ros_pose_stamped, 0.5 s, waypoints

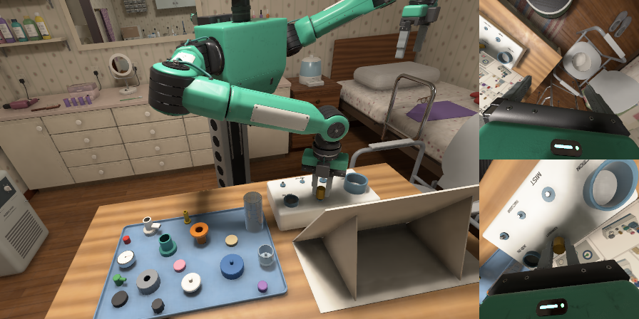R 614 -198 108, 0 0 -100, 88 48 0, 23. L 596 213 414, 0 0 -100, 0 100 0, 110. Base. Camera 928 -696 579, -69 49 -53, 62 78 -8
right_pose: {position: {x: 0.6144, y: -0.1978, z: 0.1080}, orientation: {x: 0.508, y: 0.861, z: 0.000, w: 0.000}}
right_gripper: {position: 0.0235}
left_pose: {position: {x: 0.5964, y: 0.2129, z: 0.4140}, orientation: {x: 0.000, y: -1.000, z: 0.000, w: 0.001}}
left_gripper: {position: 0.1100}
base: {forward: 0.0000, left: 0.0000, turn_left: 0.000}

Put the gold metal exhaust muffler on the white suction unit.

right_pose: {position: {x: 0.6154, y: -0.1977, z: 0.1052}, orientation: {x: 0.879, y: 0.476, z: -0.001, w: 0.000}}
right_gripper: {position: 0.0149}
left_pose: {position: {x: 0.5968, y: 0.2126, z: 0.4141}, orientation: {x: 0.000, y: -1.000, z: 0.000, w: 0.000}}
